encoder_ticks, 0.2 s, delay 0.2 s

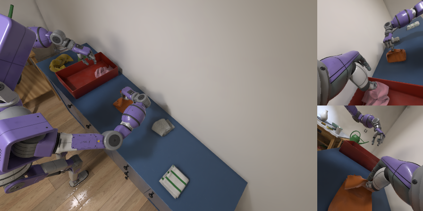R joints 83 34 -48 62 114 -76 -77, 578 -119 93, 2 41 -91, 4 91 41, 0, tips 14 37 124, 18 52 126, 6 45 63, -10 43 56. L joints 103 66 -73 106 99 -41 -16, 550 172 203, 20 -24 -95, -61 73 -32, 25, tips 15 -19 124, 15 -75 125, 6 -43 74, -10 -40 66. Torso joints 419. Base. Camera 180 -614 1000, 49 26 -83, 67 -73 16
2991,2438,1507,2755,3350,1182,1168,0,14,37,124,18,52,126,6,45,63,-10,43,56,3215,2795,1217,3257,3172,1580,1863,25,15,-19,124,15,-75,125,6,-43,74,-10,-40,66,419,0,0,2048

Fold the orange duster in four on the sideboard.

2974,2434,1527,2695,3373,1154,1105,0,16,53,118,20,35,118,6,45,63,-10,43,56,3215,2795,1217,3257,3173,1580,1863,25,15,-19,124,15,-74,125,6,-44,75,-10,-40,66,419,0,0,2048
